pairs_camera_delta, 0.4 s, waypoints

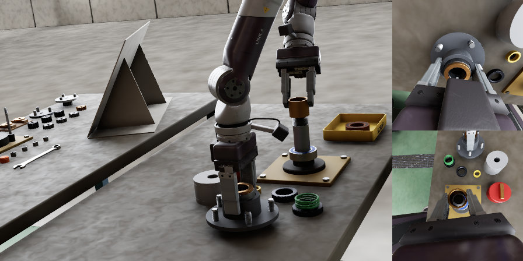R 225 -67 1442, -7 92 -39, -96 5 29, 43. L 85 131 1243, 12 96 27, 44 -29 85, 74. Base. Camera 520, -12 -96 -27

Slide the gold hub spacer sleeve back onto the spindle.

R: position x=+4 y=+20 z=+6 rotation rx=+0.0 ry=+0.0 rz=+0.1 grip=-10 | L: position x=+0 y=-6 z=-2 rotation rx=+0.1 ry=-0.1 rz=+0.2 grip=-11 | base forward=+0 left=+0 turn_left=+0.0
